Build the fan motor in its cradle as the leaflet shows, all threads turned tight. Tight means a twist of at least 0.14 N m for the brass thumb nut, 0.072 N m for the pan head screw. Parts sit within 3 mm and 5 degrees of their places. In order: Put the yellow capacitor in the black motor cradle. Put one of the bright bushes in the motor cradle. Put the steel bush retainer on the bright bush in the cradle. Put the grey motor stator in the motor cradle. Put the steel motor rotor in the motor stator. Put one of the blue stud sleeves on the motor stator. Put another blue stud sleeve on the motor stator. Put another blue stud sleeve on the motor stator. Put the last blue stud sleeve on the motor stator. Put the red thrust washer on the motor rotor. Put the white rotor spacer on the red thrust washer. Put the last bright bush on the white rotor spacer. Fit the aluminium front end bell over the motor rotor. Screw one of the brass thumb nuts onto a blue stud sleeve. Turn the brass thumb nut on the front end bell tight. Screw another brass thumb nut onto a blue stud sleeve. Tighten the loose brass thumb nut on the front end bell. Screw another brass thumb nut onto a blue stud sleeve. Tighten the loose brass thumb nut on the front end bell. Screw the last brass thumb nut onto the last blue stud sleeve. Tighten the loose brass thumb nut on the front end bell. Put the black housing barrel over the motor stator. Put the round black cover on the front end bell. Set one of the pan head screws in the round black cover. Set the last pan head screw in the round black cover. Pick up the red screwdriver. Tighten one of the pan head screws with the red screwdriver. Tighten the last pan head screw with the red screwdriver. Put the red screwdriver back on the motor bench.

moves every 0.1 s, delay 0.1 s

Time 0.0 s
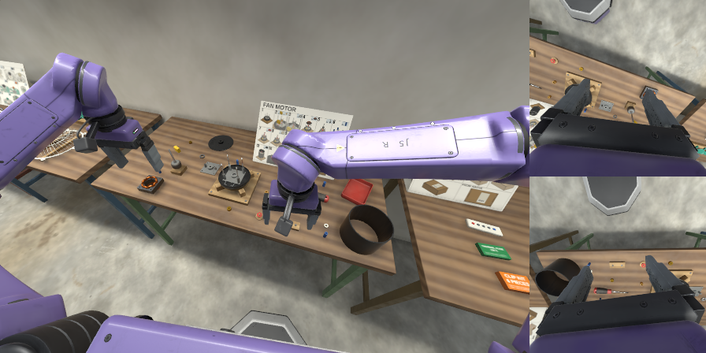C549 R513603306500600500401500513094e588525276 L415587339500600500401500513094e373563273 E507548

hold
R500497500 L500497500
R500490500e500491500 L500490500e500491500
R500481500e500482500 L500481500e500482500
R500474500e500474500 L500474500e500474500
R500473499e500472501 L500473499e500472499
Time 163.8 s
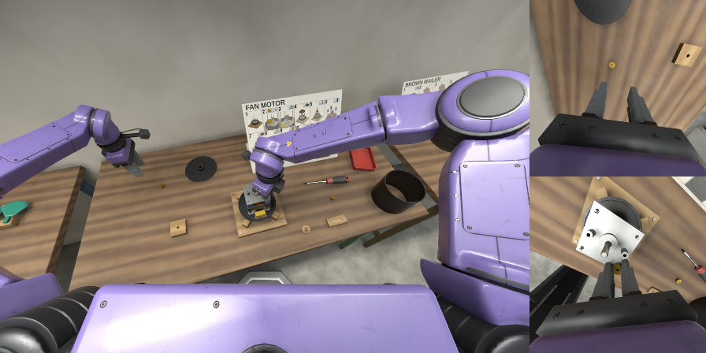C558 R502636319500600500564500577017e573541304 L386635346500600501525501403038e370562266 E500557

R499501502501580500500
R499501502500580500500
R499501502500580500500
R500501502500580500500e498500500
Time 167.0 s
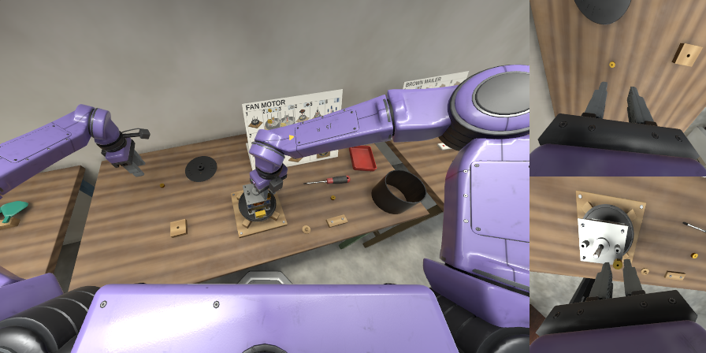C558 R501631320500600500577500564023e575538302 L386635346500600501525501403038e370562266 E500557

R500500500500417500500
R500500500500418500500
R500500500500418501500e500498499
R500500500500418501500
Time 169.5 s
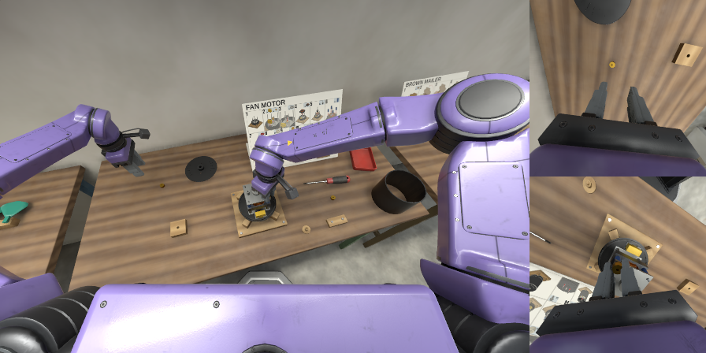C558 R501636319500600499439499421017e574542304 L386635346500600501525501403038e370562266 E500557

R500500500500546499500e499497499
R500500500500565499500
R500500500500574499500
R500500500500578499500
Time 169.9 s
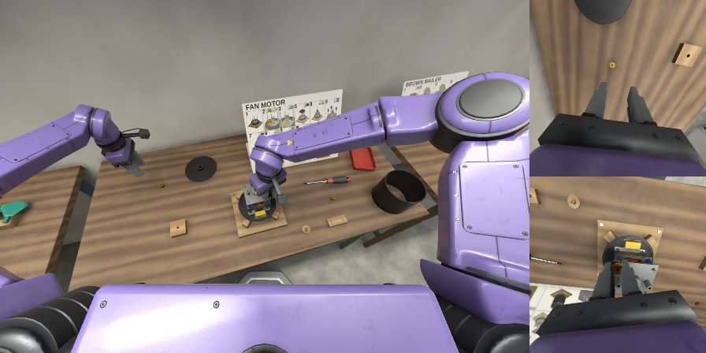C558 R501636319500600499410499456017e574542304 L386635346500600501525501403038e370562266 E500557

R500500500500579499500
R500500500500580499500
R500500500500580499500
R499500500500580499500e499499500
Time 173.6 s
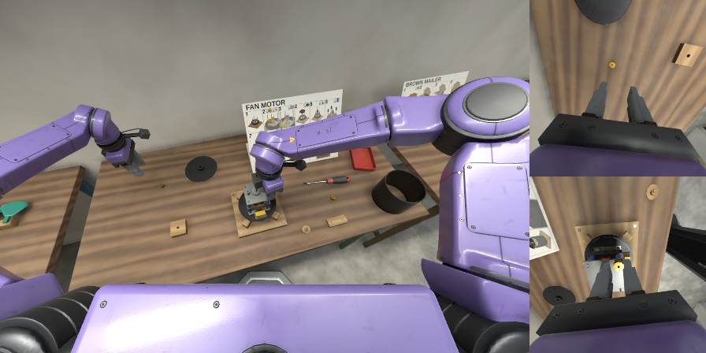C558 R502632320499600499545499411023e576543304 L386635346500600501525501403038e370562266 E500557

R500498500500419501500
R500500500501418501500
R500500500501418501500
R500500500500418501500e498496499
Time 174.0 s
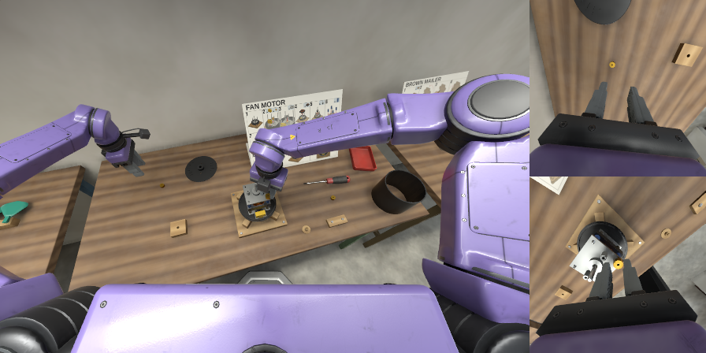C558 R501631319500600499596500472023e576542303 L386635346500600501525501403038e370562266 E500557

R500500500500418501500
R500500500500418501500
R500500500500418501500
R500500500500418501500
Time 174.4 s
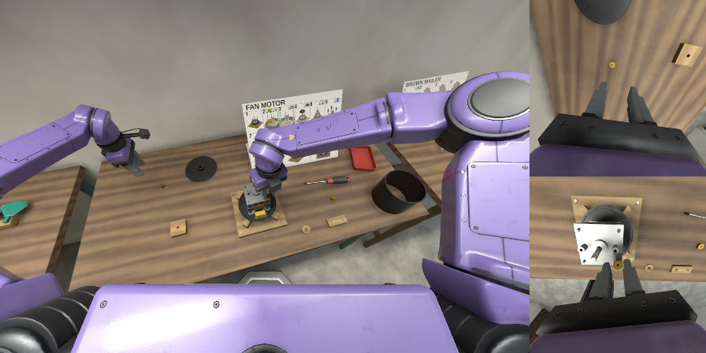C558 R501631320500600499584501555023e576541303 L386635346500600501525501403038e370562266 E500557

R500500500500418501500
R500500500500418501500
R500500500500417501500
R501500500500417501500
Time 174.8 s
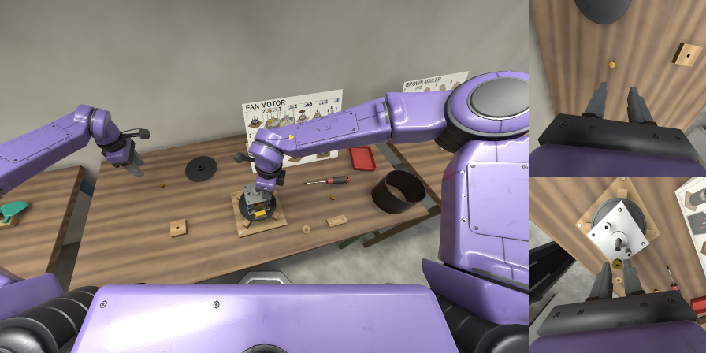C558 R501631320500600499513501599023e575541303 L386635346500600501525501403038e370562266 E500557

R501499500500417501500
R501499500500418501500
R500499500501418501500
R500500500501418501500
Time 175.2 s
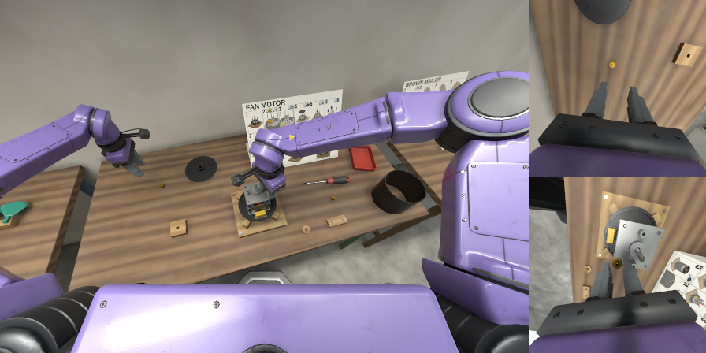C558 R502631320500600499432501574023e575541303 L386635346500600501525501403038e370562266 E500557

R500500500501418501500
R500500500500418500500
R500502500500419500500
R500510500500422500500e495502502
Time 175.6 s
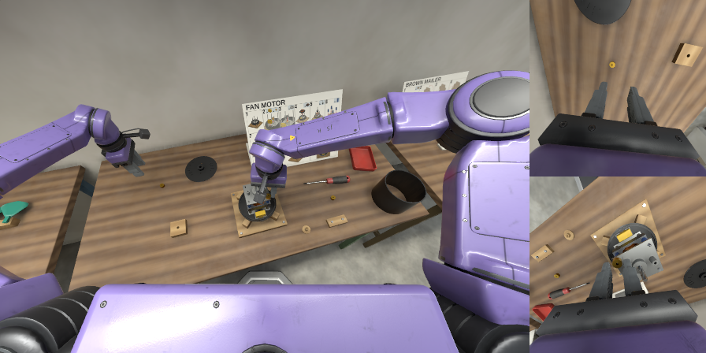C558 R501631320500600500400500497023e576540303 L386635346500600501525501403038e370562266 E500557

R500518500500430500500e494504503
R500517500500450500500e495505503
R500511499500471500500
hold
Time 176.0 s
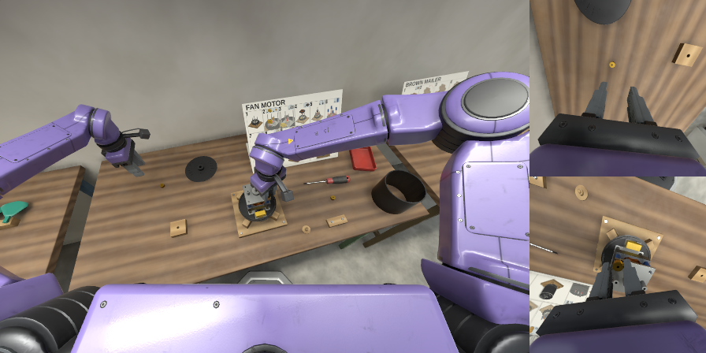C558 R501635320500600500429500429023e574541304 L386635346500600501525501403038e370562266 E500557

hold
hold
R500500500
R500500500500500500477
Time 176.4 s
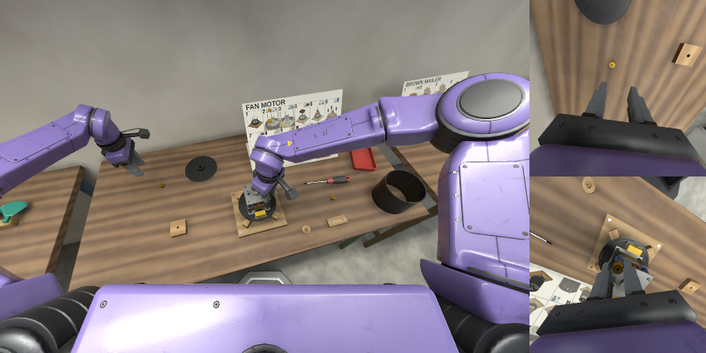C558 R501636319500600500438500422023e574542304 L386635346500600501525501403038e370562266 E500557

hold
hold
hold
R500500500500504500500
R500500501500523500500
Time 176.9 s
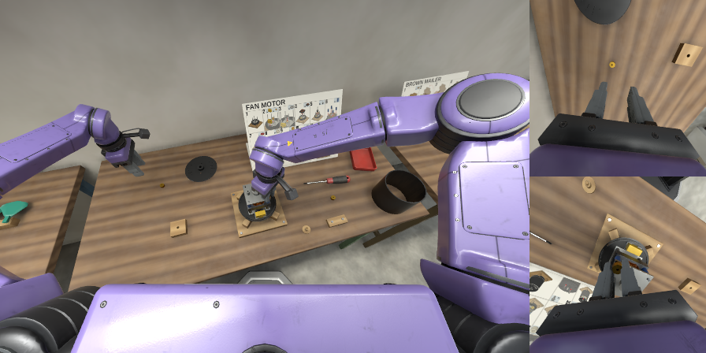C558 R501636319500600500438500422017e574542304 L386635346500600501525501403038e370562266 E500557

R500500501500546500500
R500500501500565500500
R500500500500574500500
R500500500500578500500
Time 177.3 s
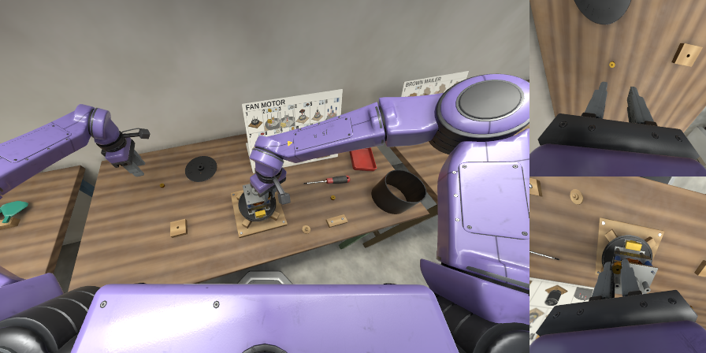C558 R501636320500600500414500448017e574542304 L386635346500600501525501403038e370562266 E500557

R500500500500579499500
R500500500500580499500
R500500500500580499500
R499500500500580499500e499501501
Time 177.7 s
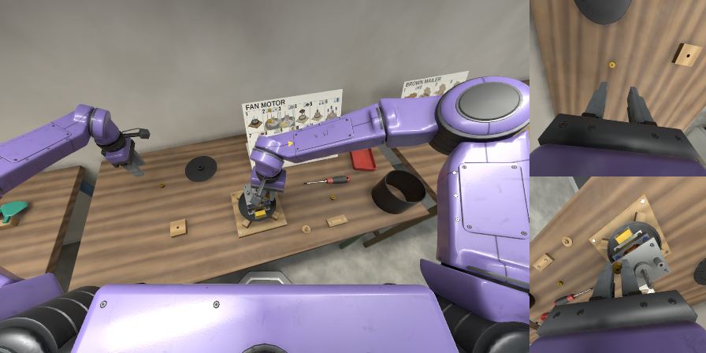C558 R502636319500600500404500528017e575543304 L386635346500600501525501403038e370562266 E500557

R499500500500580500500
R499500500500580500500
R499500500500580500500
R499500501500580499500
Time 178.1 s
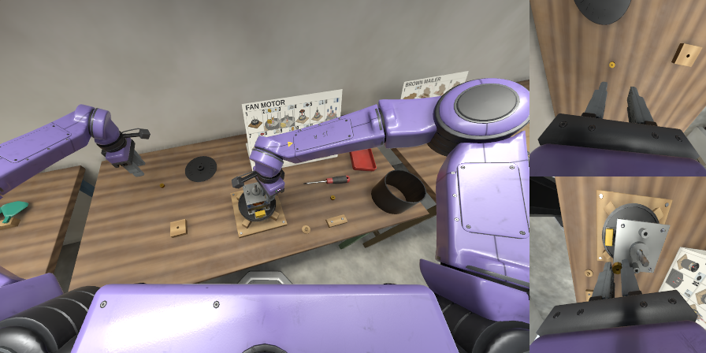C558 R501636319500600499456501590017e575544305 L386635346500600501525501403038e370562266 E500557

R499500501500580499500
R499500501500580499500e501500500
R499500501501580500500
R499500501501580500500
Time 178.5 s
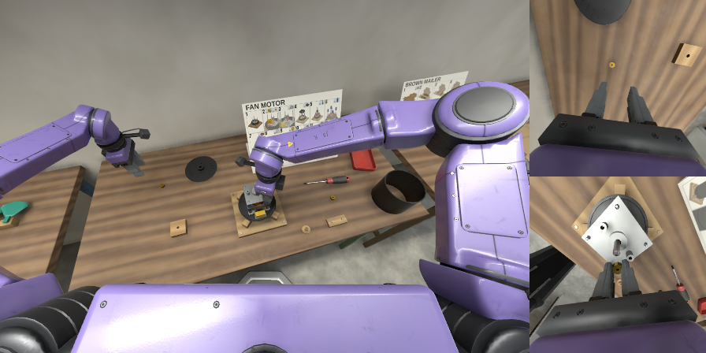C558 R502636319501600499538501593017e575545305 L386635346500600501525501403038e370562266 E500557

R499500502501580500500
R499500502500579499500
R499500502500579499500
R499500502500580499500
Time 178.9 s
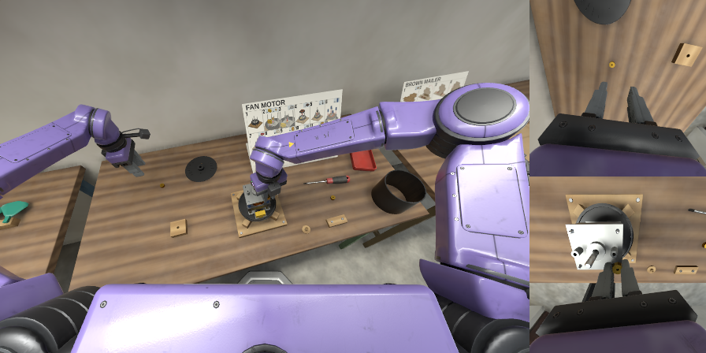C558 R502636319500600499594500534017e576546305 L386635346500600501525501403038e370562266 E500557

R499500502501580499500
R500500502501580499500
R500500502501580499500
R500500502500580500500
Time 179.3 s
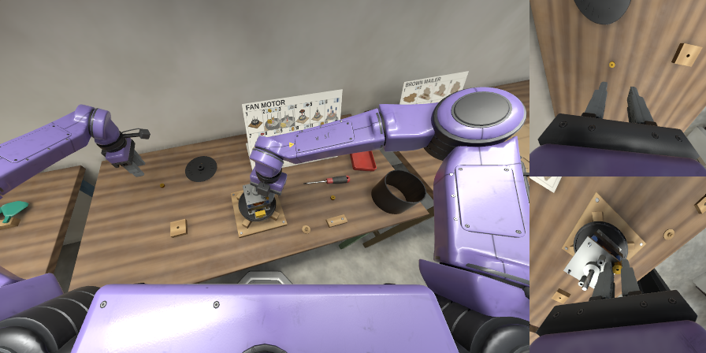C558 R501636319500600499588500453017e577548305 L386635346500600501525501403038e370562266 E500557

R500500502500576500500
R500500502500557500500
hold
hold
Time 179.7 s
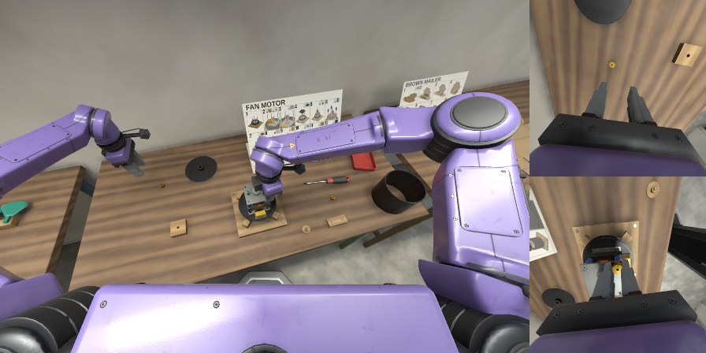C558 R501636319500600499529500404017e578550306 L386635346500600501525501403038e370562266 E500557

hold
hold
hold
R500500501500500500510
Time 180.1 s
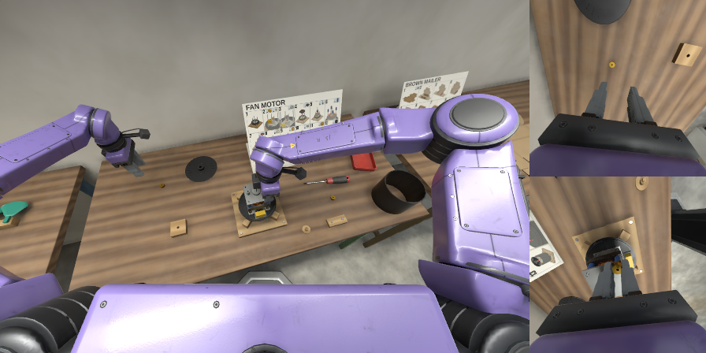C558 R501636319499600499516500401017e578550306 L386635346500600501525501403038e370562266 E500557

R501500501500500500506
hold
hold
R500498500500497500500
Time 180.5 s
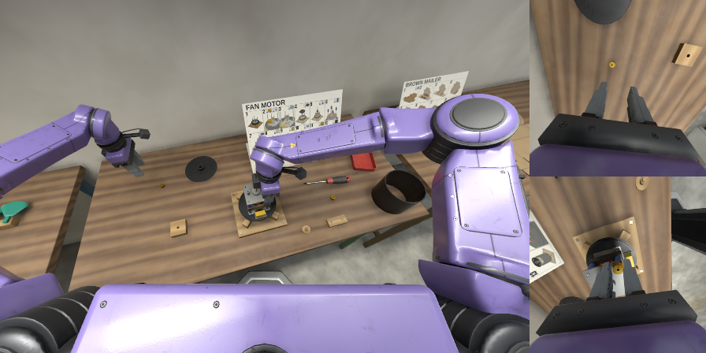C558 R501636319499600499515500401023e578550306 L386635346500600501525501403038e370562266 E500557

R500490500500480500500
R500483500500461500500
R500483500500441500500
R500489499500429500500
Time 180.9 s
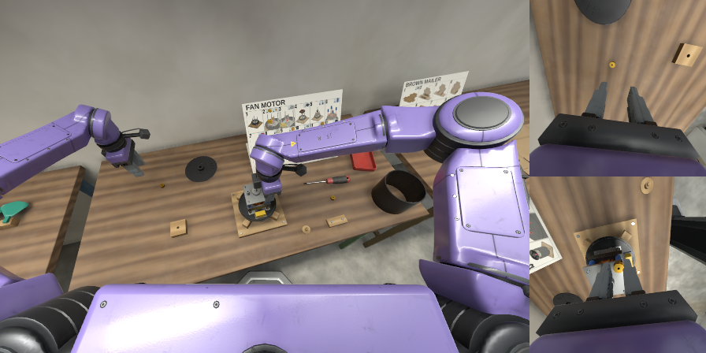C558 R501634320500600499530500405023e578549305 L386635346500600501525501403038e370562266 E500557

R500495499500422501500
R500498499500419501500
R500499500500418501500
R500500500500418501500
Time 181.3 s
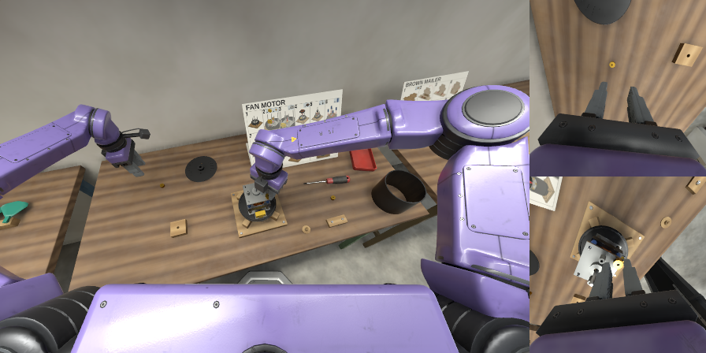C558 R501631319500600499588500452023e578546304 L386635346500600501525501403038e370562266 E500557

R500500500500418500500
R500500500500418500500
R501500500500418501500
R501500500500417501500
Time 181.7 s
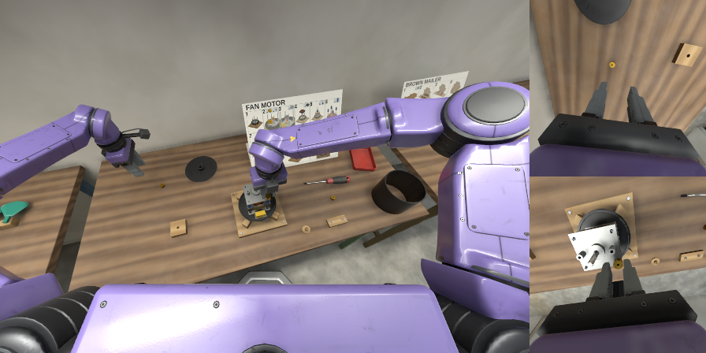C558 R501631319500600499593500536023e577545304 L386635346500600501525501403038e370562266 E500557

R500500500500417501500
R500500500500417501500
R500500500500418501500
R500500500500418501500
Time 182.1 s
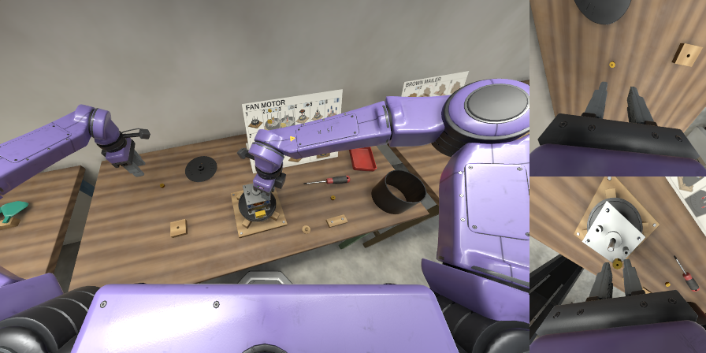C558 R501631319500600499533501594023e577544304 L386635346500600501525501403038e370562266 E500557

R500500500500418500500
R500500500501418500500
R500500500501417501500
R500499500500417501500
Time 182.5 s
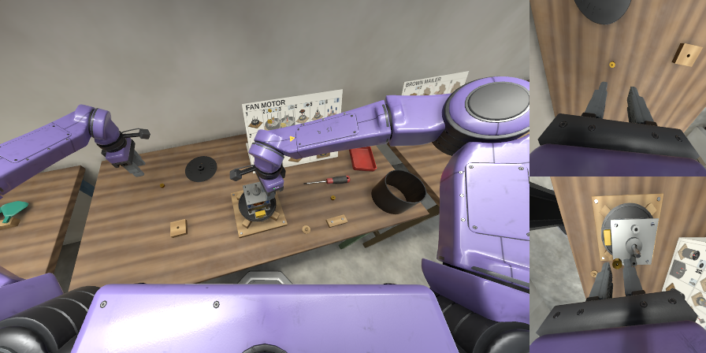C558 R501631319500600500450500586023e576543304 L386635346500600501525501403038e370562266 E500557

R500499500500417501500
R500499500500418500500
R500500500500418500500
R500502500500419500500
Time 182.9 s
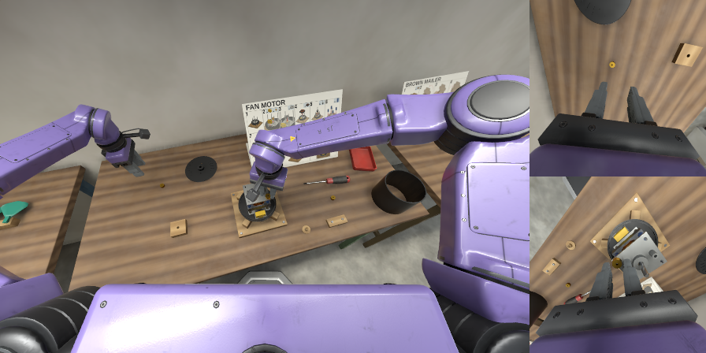C558 R501631320500600500402500517023e576542303 L386635346500600501525501403038e370562266 E500557

R500510500500422500500
R500518500500430500500
R501517500500450500500
R501512500500471500500
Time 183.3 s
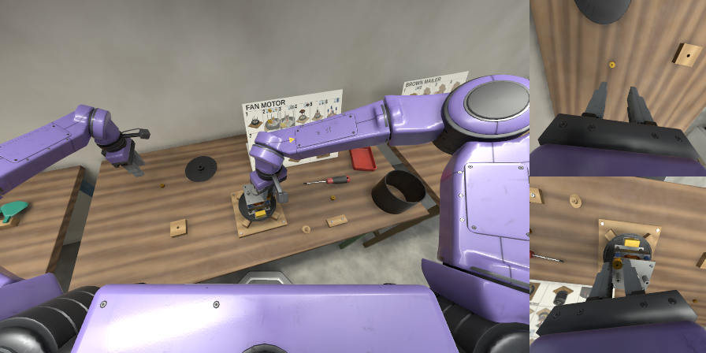C558 R501633320500600500420500439023e576543304 L386635346500600501525501403038e370562266 E500557

hold
hold
hold
hold
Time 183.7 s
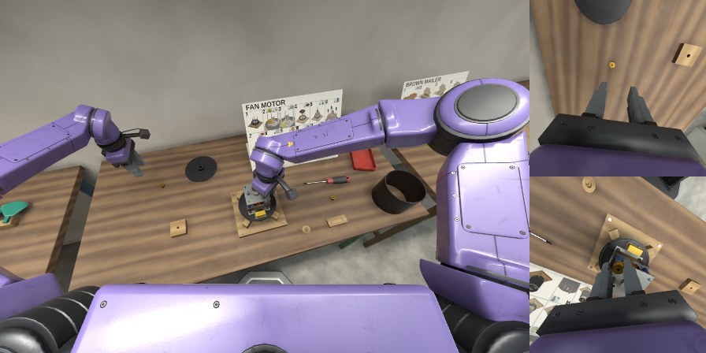C558 R502636320500600500438500421023e575544304 L386635346500600501525501403038e370562266 E500557

R500500500500500501477
hold
R500499500
hold
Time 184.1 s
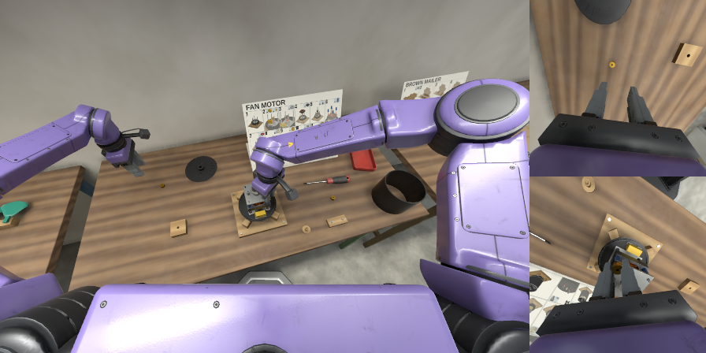C558 R501636319499600500438499421017e575544304 L386635346500600501525501403038e370562266 E500557

R500499500500504500500
R500499500500524500500e498497499
R500499500500548500500
R500499500500568500500
R500499500500578499500
